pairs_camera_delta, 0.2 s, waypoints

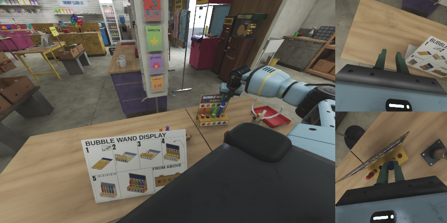R 378 -80 739, 8 53 85, 97 16 -19, 16. L -472 173 226, -19 22 96, 95 -21 23, 27. Base. Head -33 41. Camera 638, 0 -75 -66

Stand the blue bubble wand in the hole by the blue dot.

R: position x=+0 y=+6 z=+5 rotation rx=+0.4 ry=+0.2 rz=-0.3 grip=-16 | L: position x=+0 y=-1 z=-1 rotation rx=+0.4 ry=-0.2 rz=+0.2 | base forward=+0 left=+0 turn_left=+0.0
